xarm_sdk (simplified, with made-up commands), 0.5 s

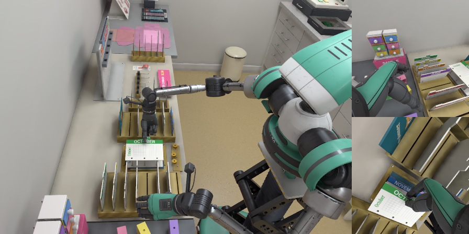R 551 -277 52, 10 77 -63, -12 -62 -77, 0, tips 15 40 125, 24 53 126, 6 54 125, -10 43 56, -22 42 51. L 547 114 170, 0 -56 -83, -100 0 -1, 96, tips 15 12 123, 21 -106 124, 4 -106 125, -13 -107 122, -28 -104 102. Base. Camera 640 632 1001, -18 -73 -65, -98 16 9
right.set_servo_cartesian([550.9, -277.5, 52.4, -129.3, 2.0, -8.8])
right.set_gripper_position(0)
right.move_thumb(15.2, 40.3, 125.2)
right.move_index(24.4, 52.7, 126.3)
right.move_middle(6.5, 54.4, 125.3)
right.move_ring(-10.0, 43.1, 56.1)
right.move_little(-21.9, 41.5, 50.9)
left.set_servo_cartesian([547.3, 114.3, 170.4, -179.5, -33.9, -90.4])
left.set_gripper_position(850)
left.move_thumb(15.0, 12.0, 123.1)
left.move_index(21.1, -105.7, 124.2)
left.move_middle(4.0, -106.2, 125.3)
left.move_ring(-12.6, -106.9, 121.5)
left.move_little(-28.1, -104.4, 102.2)
base.move(0.0, 0.0, 0.0)

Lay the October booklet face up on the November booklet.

right.set_servo_cartesian([549.9, -283.2, 49.4, -129.3, 2.0, -9.2])
right.move_thumb(18.6, 60.1, 117.9)
right.move_index(22.0, 43.0, 121.5)
right.move_middle(5.3, 46.5, 121.4)
right.move_ring(-10.1, 43.4, 56.0)
right.move_little(-21.5, 41.5, 50.8)
left.set_servo_cartesian([547.2, 114.2, 170.5, -179.5, -33.9, -90.4])
base.move(-0.1, 0.1, 0.0)
